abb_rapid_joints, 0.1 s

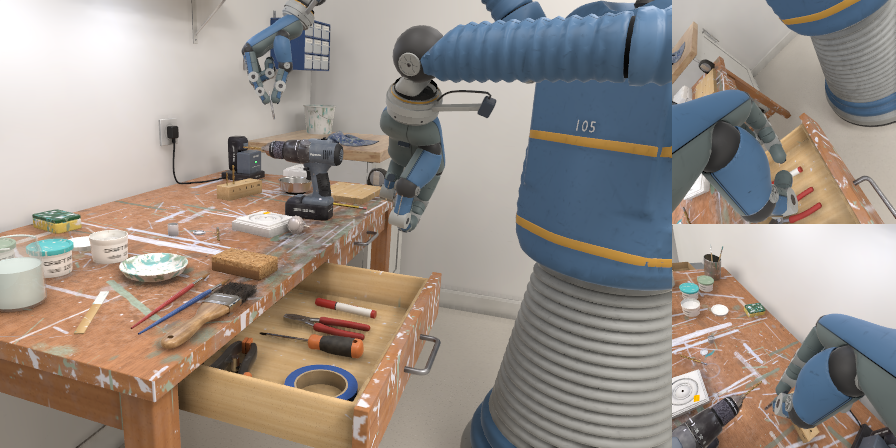R joints 159 26 -17 96 -5 -24 -6, 689 -569 422, -3 19 -98, 95 -30 -8, 0, tips 27 62 197, 31 88 200, 11 72 102, -18 69 90. L joints 88 29 90 88 112 73 96, 639 61 215, 26 1 -97, 67 71 18, 4, tips 30 -54 176, 32 -97 179, 11 -70 119, -18 -64 106. Torso joints 220. Camera 1142 853 480, -41 -87 -27, -91 41 3
T_ROB_R: MoveAbsJ [158.8,26.4,-16.7,95.8,-4.8,-24.1,-6.2], vmax, fine, tool0;
T_ROB_R: g_MoveTo 0.0;
T_ROB_R: Set_thumb [26.7,61.8,197.2];
T_ROB_R: Set_index [30.6,87.6,199.5];
T_ROB_R: Set_middle [11.3,71.7,101.6];
T_ROB_R: Set_ring [-18.4,69.0,89.6];
T_ROB_L: MoveAbsJ [87.7,29.4,89.5,87.6,112.0,73.3,96.4], vmax, fine, tool0;
T_ROB_L: g_MoveTo 3.6;
T_ROB_L: Set_thumb [29.5,-53.9,176.4];
T_ROB_L: Set_index [32.5,-96.5,178.6];
T_ROB_L: Set_middle [11.1,-70.3,119.0];
T_ROB_L: Set_ring [-18.4,-64.2,106.0];
Set_torso [219.9];

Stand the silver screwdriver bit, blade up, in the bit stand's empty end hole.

T_ROB_R: MoveAbsJ [150.0,28.8,-18.6,82.0,-4.2,-33.3,-7.1], vmax, fine, tool0;
T_ROB_R: Set_thumb [27.6,72.0,194.1];
T_ROB_R: Set_index [32.1,78.0,196.2];
T_ROB_R: Set_middle [11.3,71.7,101.4];
T_ROB_R: Set_ring [-18.4,68.2,90.2];
T_ROB_L: MoveAbsJ [88.2,38.6,88.3,100.6,102.2,68.8,88.5], vmax, fine, tool0;
T_ROB_L: g_MoveTo 4.0;
T_ROB_L: Set_thumb [29.6,-53.9,176.4];
T_ROB_L: Set_index [32.7,-95.7,178.5];
T_ROB_L: Set_middle [11.1,-70.4,118.4];
T_ROB_L: Set_ring [-18.4,-64.2,106.1];
Set_torso [215.8];
